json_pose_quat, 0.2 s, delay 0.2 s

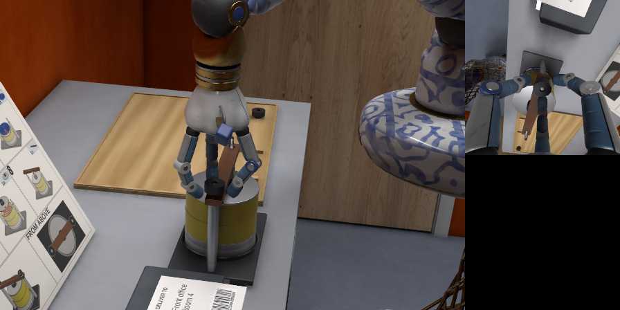R 446 480 957, -1 0 -100, 96 -26 -1, 40, tips 0 -28 146, 24 14 146, -24 14 147. Base. Camera 309 1409 1459, 11 -89 -44, -99 -14 5
{"arm": {"position": [0.446, 0.480, 0.957], "rotation": [0.004, -0.794, -0.607, 0.001], "gripper": 0.040, "thumb": [0.000, -0.028, 0.146], "index": [0.024, 0.014, 0.146], "middle": [-0.024, 0.014, 0.147]}, "base": [0.000, 0.000, 0.000]}

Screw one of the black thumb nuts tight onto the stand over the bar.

{"arm": {"position": [0.445, 0.480, 0.956], "rotation": [0.002, -0.465, -0.885, 0.001], "gripper": 0.041, "index": [0.024, 0.014, 0.147]}}
